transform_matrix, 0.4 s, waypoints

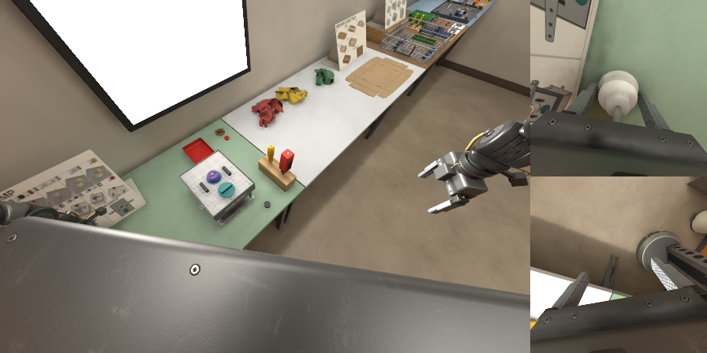R 419 -440 1127, 0 0 -100, -100 6 0, 110. L 175 664 845, 0 0 -100, -51 -86 0, 73. Base. Camera 117 10 1600, 51 8 -86, 15 -99 0
right matrix: -0.064 -0.998 -0.004 0.419 -0.998 0.064 -0.001 -0.440 0.001 0.004 -1.000 1.127; gripper: 0.110
left matrix: 0.863 -0.506 0.001 0.175 -0.506 -0.863 0.000 0.664 0.001 -0.001 -1.000 0.845; gripper: 0.073
base: 0.000 0.000 0.000

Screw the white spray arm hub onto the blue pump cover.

right matrix: -0.064 -0.998 -0.004 0.419 -0.998 0.064 -0.001 -0.439 0.001 0.004 -1.000 1.127
left matrix: 0.863 -0.506 0.001 0.175 -0.506 -0.863 0.001 0.664 0.001 -0.001 -1.000 0.846; gripper: 0.035
